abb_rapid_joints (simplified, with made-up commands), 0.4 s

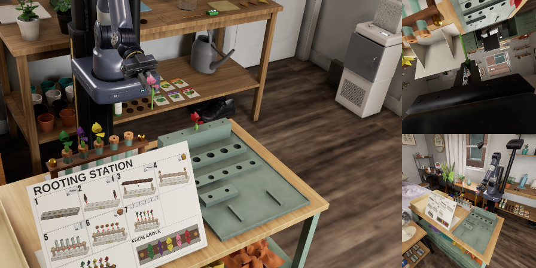R joints 12 12 131 -22 -32 14, 488 -45 243, 93 1 -38, -1 100 0, 11. Torso joints 477. Base. Camera 1667 -667 1019, -67 47 -58, 52 85 8
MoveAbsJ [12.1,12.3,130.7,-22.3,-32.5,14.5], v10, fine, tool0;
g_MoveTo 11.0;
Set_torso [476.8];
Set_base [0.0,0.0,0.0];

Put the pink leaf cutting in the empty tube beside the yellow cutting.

MoveAbsJ [28.6,16.6,124.6,-48.8,-36.9,30.7], v300, fine, tool0;
g_MoveTo 0.3;
Set_base [0.0,0.1,0.0];
